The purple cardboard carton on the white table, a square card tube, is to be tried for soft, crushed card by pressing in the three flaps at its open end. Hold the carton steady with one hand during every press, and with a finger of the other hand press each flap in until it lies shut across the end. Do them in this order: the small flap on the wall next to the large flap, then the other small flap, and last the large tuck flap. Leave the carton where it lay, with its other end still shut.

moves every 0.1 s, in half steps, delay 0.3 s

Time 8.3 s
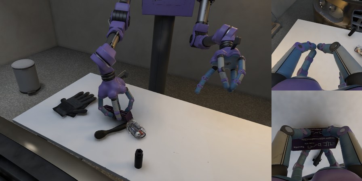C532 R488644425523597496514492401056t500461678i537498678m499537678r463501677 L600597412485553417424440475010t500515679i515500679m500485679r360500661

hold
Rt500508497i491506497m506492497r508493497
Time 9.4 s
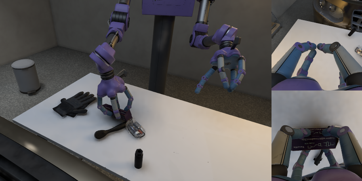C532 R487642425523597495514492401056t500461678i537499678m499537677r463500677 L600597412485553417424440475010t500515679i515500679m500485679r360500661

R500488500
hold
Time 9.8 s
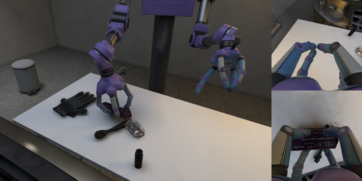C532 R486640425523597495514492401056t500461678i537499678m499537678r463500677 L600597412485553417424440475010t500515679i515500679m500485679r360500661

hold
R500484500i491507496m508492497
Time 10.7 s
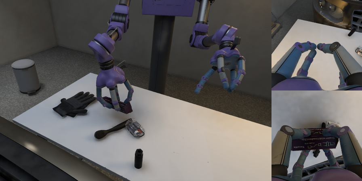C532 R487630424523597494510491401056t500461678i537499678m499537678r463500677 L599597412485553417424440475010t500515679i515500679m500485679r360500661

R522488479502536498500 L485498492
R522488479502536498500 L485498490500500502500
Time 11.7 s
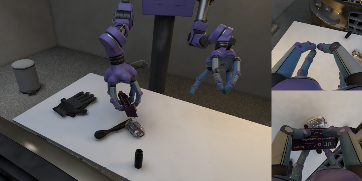C532 R498623413521596483447496415056t500461678i537499678m499537678r463500677 L591596406483553417424439476010t500515679i515500679m500485679r360500661

R522494481500536496500 L467498480500504502500
R522496481500536496500 L465498478502506502500
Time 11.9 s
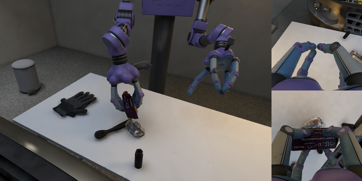C532 R500622411520596481436498423056t500461678i537499678m499537678r463500677 L588595404481554418424439478010t500515679i515500679m500485679r360500661

R524496479500536496500 L463496474502506504500
R524496479498536496500i491508497 L461496475502506504500
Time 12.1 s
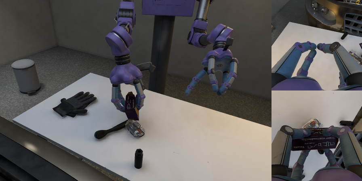C532 R503621409519596478427499432056t500461678i537499678m499537678r463500677 L584595402479554418424438478010t500515679i515500679m500485679r360500661

R521496477498536496500 L459498475502506502500
R524500479498536496500 L458498473502506502500
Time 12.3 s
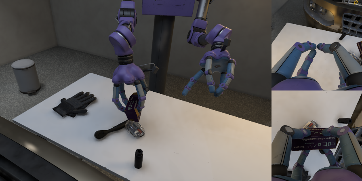C532 R505621407517596476418500443056t500461678i537499678m499537678r463500677 L580595400477555419424438479010t500515679i515500679m500485679r360500661

R525498477496536497500 L454500471500504502500
R525498477493534495500 L454502469500504502500
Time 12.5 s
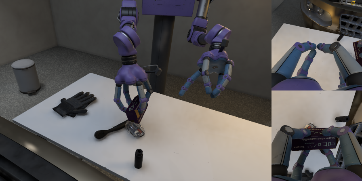C532 R507620404515595473411502455056t500461678i537499678m499537678r463500677 L576595397475555420425437480010t500515679i515500679m500485679r360500661

R526500479493534495500 L452504470500504502500
R526504479494532497500 L454506471
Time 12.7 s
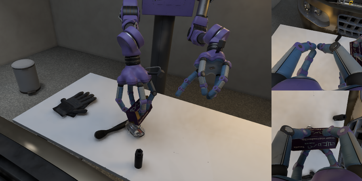C532 R510620402513595471406503467056t500461678i537499678m500537678r463501677 L571594394473556421425437481010t500515679i515500679m500485679r360500661

R524502479492526497500 L461510477498502500500
R520500481492522497500 L469514482
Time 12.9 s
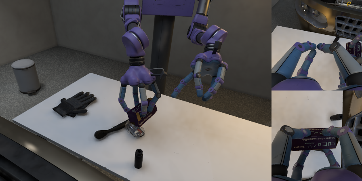C532 R512620399511594467402504480056t500461678i537499678m500537678r463501677 L566595391472556422425437482010t500515679i515500679m500485679r360500661

R515504488494516499500 L480516488500504500500
R509502491496510500500 L491514495500504502500
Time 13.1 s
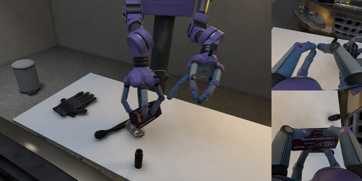C532 R515621397508593464400505492056t500461678i537499678m500537678r463501677 L561595388471555422425436483010t500515679i515500679m500485679r360500661

L498510498
hold
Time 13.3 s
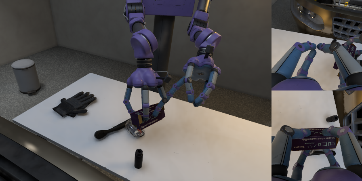C532 R517621395506592461400506500056t500461678i537499678m500537678r463501677 L558597385470555422425436484010t500515679i515500679m500485679r360500661

R502500500
R502500500
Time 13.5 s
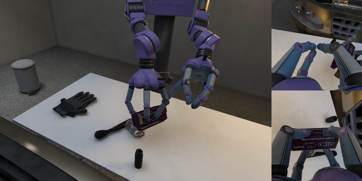C532 R518621394504591460400506505056t500461678i537499678m500537678r463501677 L557598385469555423425436485010t500515679i515500679m500485679r360500661

hold
hold
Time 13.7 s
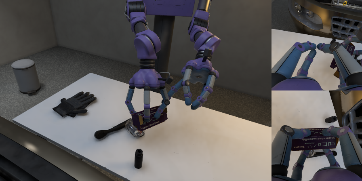C532 R518621393504591460400506505056t500461678i537499678m500537678r463501677 L556599385468555423425436485010t500515679i515500679m500485679r360500661

L498514496500500498500
Ri490508496r507493498 L493528495500500496500
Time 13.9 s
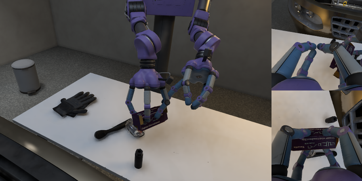C532 R519621393504591459400506505056t500461678i537499678m500537678r463501677 L556599385468555423425436485010t500515679i515500679m500485679r360500661

L494528497499500494500
L496518500499502494500
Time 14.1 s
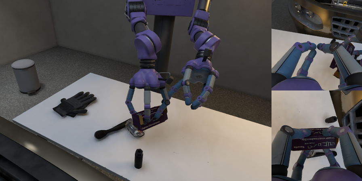C532 R518621393504591459400506505056t500461678i537499678m500537678r463501677 L556599385468555423425436485010t500515679i515500679m500485679r360500661

L496514500500502496500
L496514499500502498500
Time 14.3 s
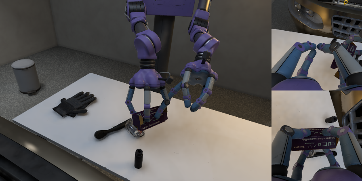C532 R518621393504591459400506505056t500461678i537499678m500537678r463501677 L556602384469555423424437485010t500515679i515500679m500485679r360500661

L494514499500502498500
L496512497
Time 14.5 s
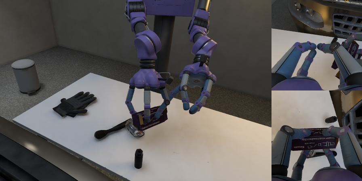C532 R518621393504591459400506505056t500462678i537499678m499537678r463501678 L555604384470556423423438486010t500515679i515500679m500485679r360500661

L493510495
L493508493
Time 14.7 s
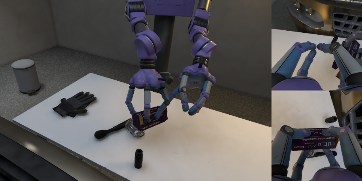C532 R518621393504591459400506505056t500462678i537499678m499537678r463501678 L555605384470556423422439486010t500515679i515500679m500485679r360500661

L495506495
L498504496
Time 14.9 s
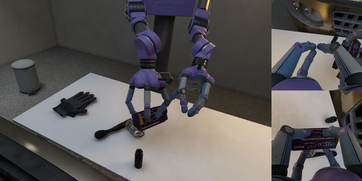C532 R518621393504591459400506505056t500462678i537499678m499537678r463501678 L554607383470556423422439487010t500515679i515500679m500485679r360500661

hold
hold
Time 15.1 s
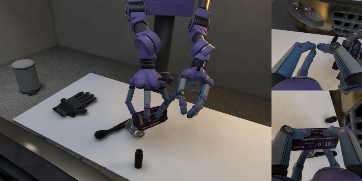C532 R518621393504591459400506505056t500462678i537499678m499537678r463501678 L553608383470556423422439487010t500515679i515500679m500485679r360500661

hold
L498500500
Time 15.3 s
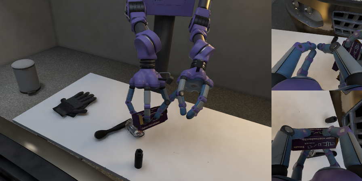C532 R518621393504591459400506505056t500462678i537499678m499537678r463501678 L553608382470556423422439487010t500515679i515500679m500485679r360500661

L498500498500498502500
hold
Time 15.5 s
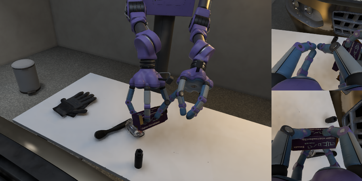C532 R518621393504591459400506505056t500462678i537499678m499537678r463501678 L553608382470556423422439487010t500515679i515500679m500485679r360500661

hold
hold
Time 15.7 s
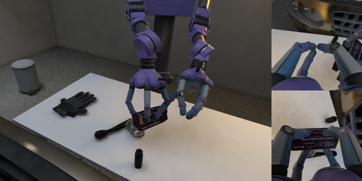C532 R518621393504591459400506505056t500462678i537499678m499537678r463501678 L553608382470556423422439487010t500515679i515500679m500485679r360500661

L509496505500502498500
L521490507500502496500r500501500
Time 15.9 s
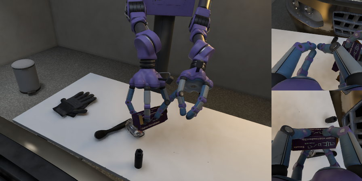C532 R518621393504591459400506505056t500462678i537499678m500537678r463501678 L553608382470556423422439486010t500515679i515500679m500485679r360500661

L528478501
L529472488
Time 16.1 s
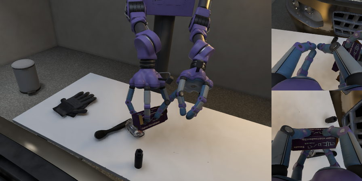C532 R518621393504591459400506505056t500462678i537499678m499537678r463501678 L553608382470556423422439486010t500515679i515500679m500485679r360500661

L527482474498500500500r500499500
L524502467498500500500r500499500
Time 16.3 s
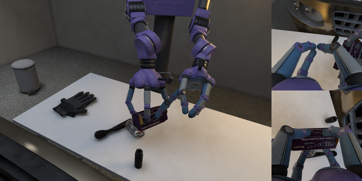C532 R518621393504591459400506505056t500462678i537499678m499537678r463501678 L556607383470556423421440487010t500515679i515500679m500485679r360500661

L508514471497500504500
L496514480495500505500
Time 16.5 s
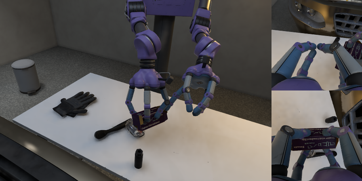C532 R518621393504591459400506505056t500462678i537499678m499537678r463501678 L559603381470556423421440487010t500515679i515500679m500485679r360501661

L491514495
L493508505500500500500
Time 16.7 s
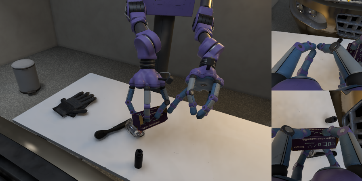C532 R518621393504591459400506505056t500462678i537499678m499537678r463501678 L561604377470555422421440488010t500515679i515500679m500485679r360500661

L493510511504500498500
L494510513505500495500
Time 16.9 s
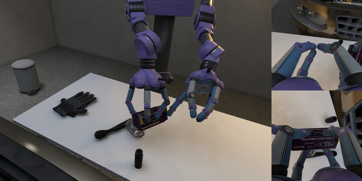C532 R518621393504591459400506505056t500462678i537499678m499537678r463501678 L560606376469553421422438489010t500515679i515500679m500485679r360500661

L492510513
L491510511502500498500
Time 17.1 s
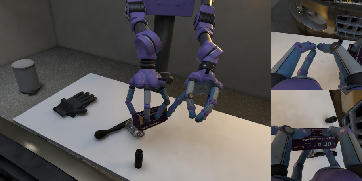C532 R518621393504591459400506505056t500462678i537499678m499537678r463501678 L559607377469554421422438488010t500515679i515500679m500485679r360500661

L489508507
L487508506
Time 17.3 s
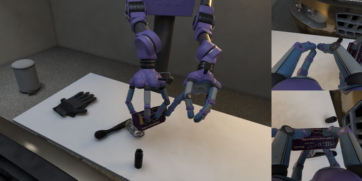C532 R518621393504591459400506505056t500462678i537499678m499537678r463501678 L559608378470556422421440487010t500515679i515500679m500485679r360500661

L485506506
L486504502
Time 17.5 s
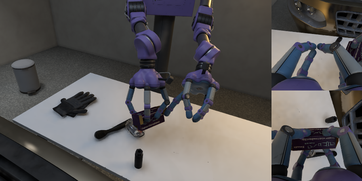C532 R518621393504591459400506505056t500462678i537499678m499537678r463501678 L558609379470556423421440487010t500515679i515500679m500485679r360500661

L490502499
L494502499
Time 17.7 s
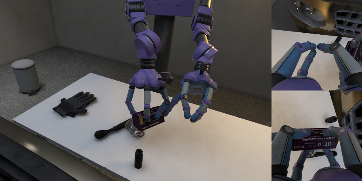C532 R518621393504591459400506505056t500462678i537499678m499537678r463501678 L556610380470556423421440487010t500515679i515500679m500485679r360500661

L496502499
hold
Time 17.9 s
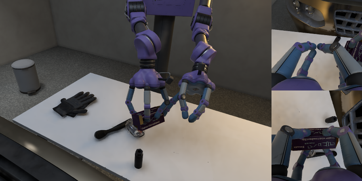C532 R518621393504591459400506505056t500462678i537499678m499537678r463501678 L555610380470556423421440487010t500515679i515500679m500485679r360500661

hold
L500498500
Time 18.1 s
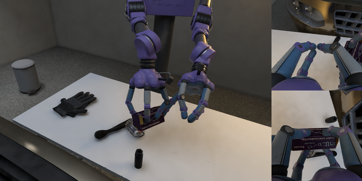C532 R518621393504591459400506505056t500462678i537499678m499537678r463501678 L554610380471556423421441487010t500515679i515500679m500485679r360500661

hold
hold
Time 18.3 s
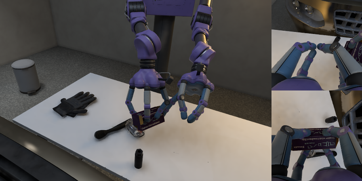C532 R518621393504591459400506505056t500462678i537499678m499537678r463501678 L554610380470556423421441487010t500515679i515500679m500485679r360500661

L519498506
L538496513
L555496523
L554494532
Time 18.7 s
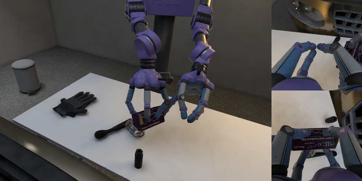C532 R518621393504591459400506505056t500462678i537499678m499537678r463501678 L554610380470556423421441487010t500515679i515500679m500485679r360500661

L529496543
L498498547502502504500
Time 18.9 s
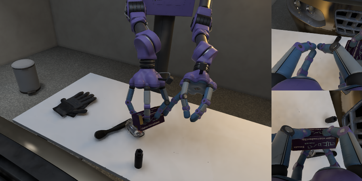C532 R518621393504591459400506505056t500462678i537499678m499537678r463501678 L558610381471556423421441487010t500515679i515500679m500485679r360500661

L468510538507506509500
L454522522512506515500
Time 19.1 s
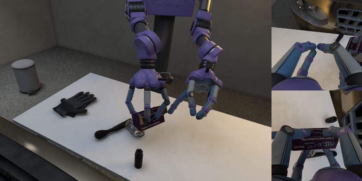C532 R518621393504591459400506505056t500462678i537499678m499537678r463501678 L564609384471556423421440487010t500515679i515500679m500485679r360500661

L458530505510500517500
L473526493506492517500
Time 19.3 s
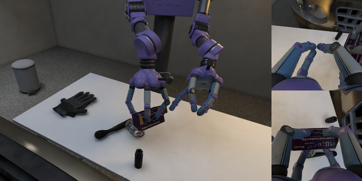C532 R518621393504591459400506505056t500462678i537499678m499537678r463501678 L565609388470556423421440487010t500515679i515500679m500485679r360500661

L487510490503494508500
L495492489500500498500
